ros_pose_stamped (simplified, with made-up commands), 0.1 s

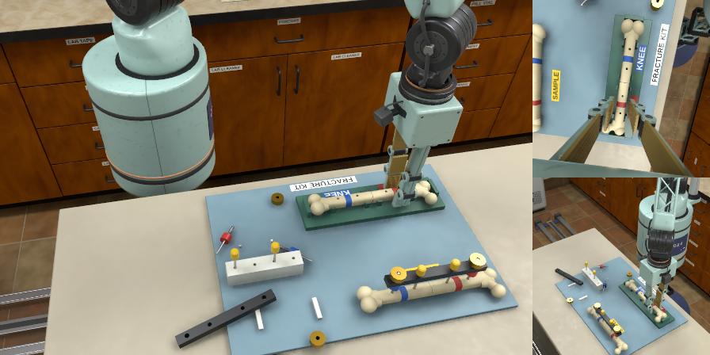R 478 -442 46, 0 0 -100, -2 100 0, 36. Base. Camera 85 -1076 775, 14 69 -71, 98 -18 1
pose: {position: {x: 0.4781, y: -0.4418, z: 0.0456}, orientation: {x: 0.010, y: -1.000, z: -0.001, w: 0.001}}
gripper: {position: 0.0358}
base: {forward: 0.0000, left: 0.0000, turn_left: 0.000}

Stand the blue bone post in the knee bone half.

pose: {position: {x: 0.4781, y: -0.4418, z: 0.0496}, orientation: {x: 0.010, y: -1.000, z: 0.000, w: 0.000}}
